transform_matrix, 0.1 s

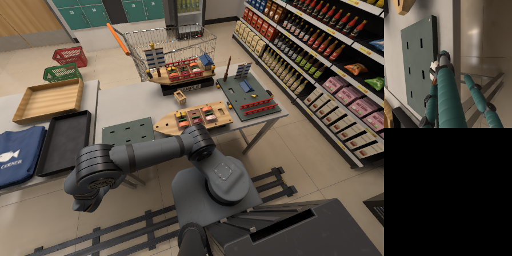R 357 382 5, 69 -31 -65, -66 -64 -40, 71. Base. Camera 6 148 728, 50 -16 -85, -30 -95 0
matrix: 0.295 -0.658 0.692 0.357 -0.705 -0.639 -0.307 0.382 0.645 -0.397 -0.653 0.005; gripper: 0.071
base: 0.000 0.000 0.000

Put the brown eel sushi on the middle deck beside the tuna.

matrix: 0.292 -0.657 0.695 0.363 -0.704 -0.640 -0.309 0.383 0.648 -0.398 -0.649 0.015; gripper: 0.066
